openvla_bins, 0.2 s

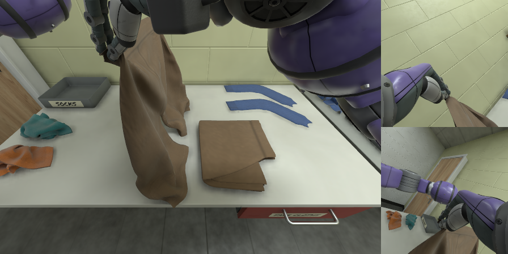R -121 -118 217, -53 31 79, -66 -74 -14, 0, tips 15 37 125, 22 52 126, 4 52 125, -13 47 122. L -122 -360 457, 22 15 96, -28 95 -9, 0, tips 13 -44 123, 21 -47 125, 6 -51 127, -13 -47 122. Base. Head 0 45. Camera 1272, 0 -71 -71

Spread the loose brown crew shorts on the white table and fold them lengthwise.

115 133 139 125 130 125 0 128 128 128 128 128 128 128 128 128 128 128 128 114 134 138 129 125 125 0 128 128 128 128 128 128 128 128 128 128 128 128 128 128 128 128 128
